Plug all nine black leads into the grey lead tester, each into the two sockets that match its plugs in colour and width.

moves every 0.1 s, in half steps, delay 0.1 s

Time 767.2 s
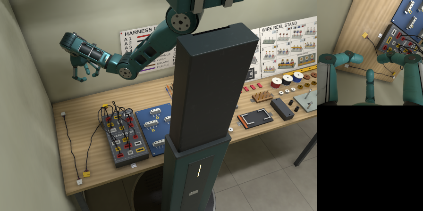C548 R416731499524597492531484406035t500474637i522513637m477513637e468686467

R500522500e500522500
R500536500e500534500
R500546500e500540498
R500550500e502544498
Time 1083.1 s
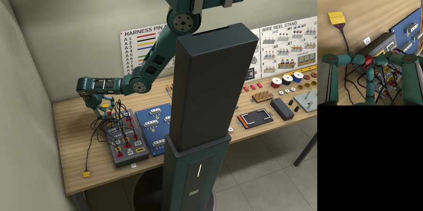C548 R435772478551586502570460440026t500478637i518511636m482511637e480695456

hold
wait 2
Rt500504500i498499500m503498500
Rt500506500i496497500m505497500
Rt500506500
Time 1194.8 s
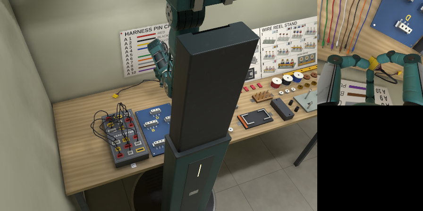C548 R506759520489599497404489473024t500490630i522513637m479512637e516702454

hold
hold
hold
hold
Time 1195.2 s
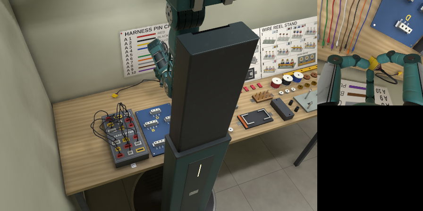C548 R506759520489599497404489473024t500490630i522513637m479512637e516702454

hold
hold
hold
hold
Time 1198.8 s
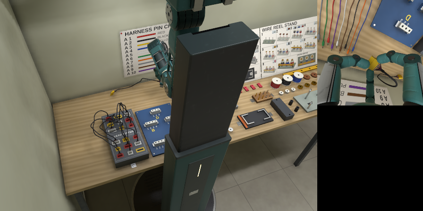C548 R506759520489599497404489473024t500490630i522513637m479512637e516702454

hold
hold
hold
hold
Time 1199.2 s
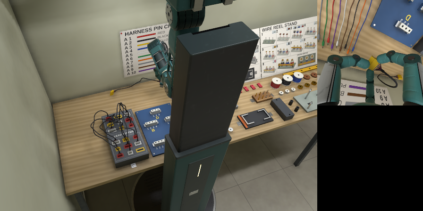C548 R506759520489599497404489473024t500490630i522513637m479512637e516702454

hold
hold
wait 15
R483504495500500502500
R462508485499502506500
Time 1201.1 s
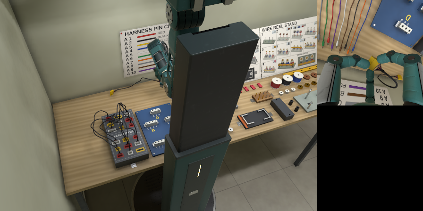C548 R506759520489599497404489473024t500490630i522513637m479512637e516702454

R442510471500506512500
R431510455499508518500
R434510441501512516500
R441512432506518513500
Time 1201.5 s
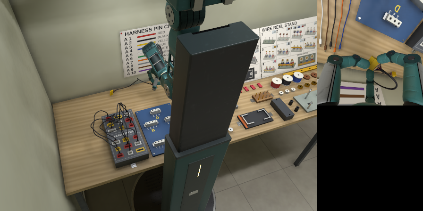C548 R494761514481598497405481476024t500490630i522513637m479512637e516702452

R449514426508524512500
R454516420506526509500
R460516421507528507500
R469514423507528505500
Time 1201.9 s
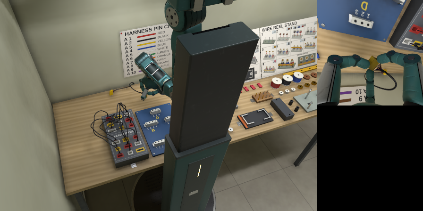C548 R482764499474596506404474491024t500490630i522513637m479512637e523702444

R483514424507526505500
R496512424505526505500
R503510427505526505500
R506510432505526505500
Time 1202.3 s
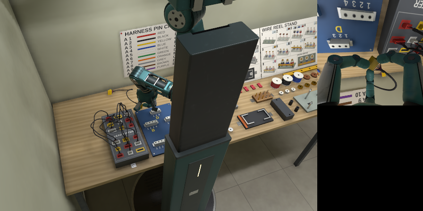C548 R477767482473595517405471509024t500490630i522513637m479512637e533700441

R514508433503528505500
R522504435501530506500
R526502438499530506500
R527502440499528506500
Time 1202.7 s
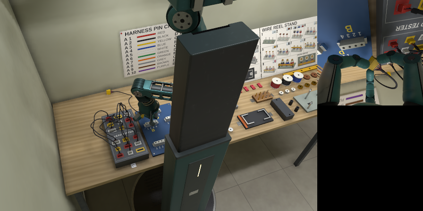C548 R480769468475593527409468528024t500490630i522513637m479512637e543698445

R527500442499528508500
R525498444497528508500
R520498445495528505500
R518498444495528505500
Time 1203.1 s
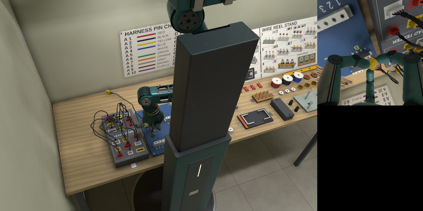C548 R486769456477592532419464546024t500490630i522513637m479512637e549696455

R517496442495530507500
R515496442495532507500
R509496441494534509500t500503499i477486484m524486483
R499494437494538509500
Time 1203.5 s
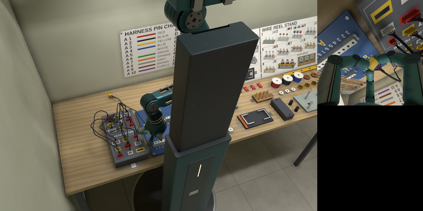C548 R490768444480592535433462564024t500490630i522513637m479512637e546695466

R488496433492542509500
R475504434493544507500
R452518451491534502500i476486482
R436530474488520498500
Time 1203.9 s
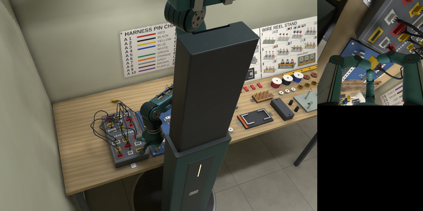C548 R488768430485592536458461582021t500493629i522513638m479512638e536698468

R450530493490508498500
R475522502492502499500t500501500i474485482m524486482
hold
Rt500501500i474485481
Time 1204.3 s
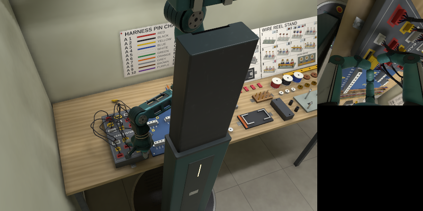C548 R478774426490594531466467588021t500493629i522513638m479512638e531700460

Rt500501500m525485481
R498502500t500501500
Rt500501500i474485480m526485480
Rt500501500
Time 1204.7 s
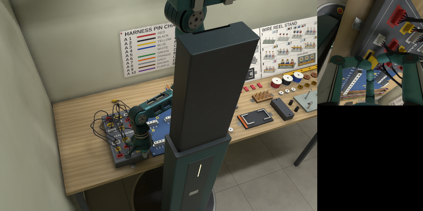C548 R478774426489595531466468588020t500494629i522513639m479512639e532700460

hold
Rt500501500
Ri473485480
Rm527485479
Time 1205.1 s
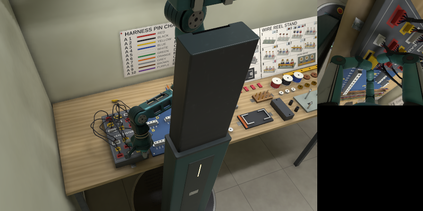C548 R478774426489595531466467588019t500495629i522513639m479512639e532700460

hold
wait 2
Rt500501500i473484479
hold
Rm527484479
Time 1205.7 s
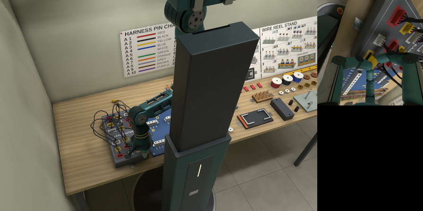C548 R478774426489595531466467588019t500496629i522512639m479512639e532700460

hold
hold
Ri472484479
Rm528484478
